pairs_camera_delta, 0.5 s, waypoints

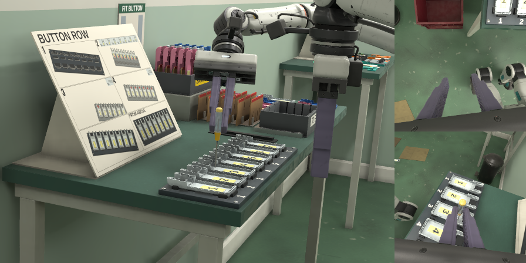R 43 -14 1316, -12 86 -50, -99 -9 9, 12. L 184 48 989, -6 97 22, 18 -21 96, 51. Base. Camera 379, 6 -97 -22

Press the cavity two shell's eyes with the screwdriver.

R: position x=-5 y=-22 z=-20 rotation rx=+0.3 ry=+0.0 rz=-0.4 grip=-12 | L: position x=+0 y=+0 z=+0 rotation rx=+0.0 ry=+0.5 rz=+0.2 | base forward=+0 left=+0 turn_left=+0.0
